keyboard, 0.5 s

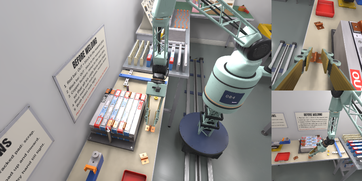R 98 838 584, -16 72 -67, -97 0 24, 32. Camera 904, 0 70 72, 100 0 0

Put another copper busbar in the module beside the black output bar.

> a1 f7 s1
